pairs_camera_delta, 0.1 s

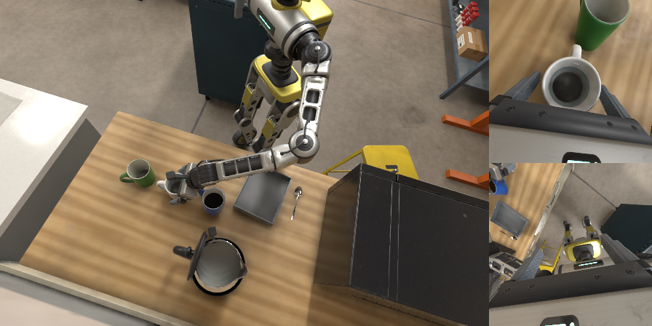R -45 -449 671, -9 42 90, -47 -82 33, 110. L -240 84 877, -64 24 73, 14 -89 42, 109. Camera 912, 9 -42 -90

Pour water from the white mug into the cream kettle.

L: grip=-40
